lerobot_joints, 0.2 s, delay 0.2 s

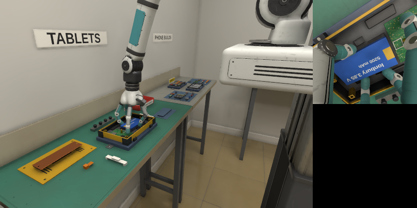R joints -1 54 107 13 19 -17, 539 28 38, 0 7 -100, 99 10 1, 61, tips 0 -37 147, 89 -29 145, 24 35 146, -20 29 146, -89 -29 145. Torso joints 866. Base. Camera 105 640 401, 43 -83 -35, -89 -46 1
{"j1.pos": -1.1, "j2.pos": 54.1, "j3.pos": 107.0, "j4.pos": 12.7, "j5.pos": 19.1, "j6.pos": -16.8, "grip.pos": 39, "thumb_x.pos": 0.0, "thumb_y.pos": -37.1, "thumb_z.pos": 146.8, "index_x.pos": 89.0, "index_y.pos": -28.6, "index_z.pos": 145.1, "middle_x.pos": 24.1, "middle_y.pos": 35.0, "middle_z.pos": 146.3, "ring_x.pos": -20.2, "ring_y.pos": 29.5, "ring_z.pos": 146.0, "little_x.pos": -89.0, "little_y.pos": -28.6, "little_z.pos": 145.0, "t1.pos": 866.1, "forward.pos": 0.0, "left.pos": 0.0, "turn_left.pos": 0.0}

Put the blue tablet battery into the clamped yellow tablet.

{"j1.pos": -1.1, "j2.pos": 54.1, "j3.pos": 106.9, "j4.pos": 12.8, "j5.pos": 19.2, "j6.pos": -16.9, "grip.pos": 42, "thumb_x.pos": 0.0, "thumb_y.pos": -39.3, "thumb_z.pos": 146.2, "index_x.pos": 89.0, "index_y.pos": -28.7, "index_z.pos": 145.0, "middle_x.pos": 25.1, "middle_y.pos": 36.0, "middle_z.pos": 146.3, "ring_x.pos": -22.2, "ring_y.pos": 32.3, "ring_z.pos": 145.8, "little_x.pos": -89.1, "little_y.pos": -28.6, "little_z.pos": 144.9, "t1.pos": 866.1, "forward.pos": 0.0, "left.pos": 0.1, "turn_left.pos": 0.0}
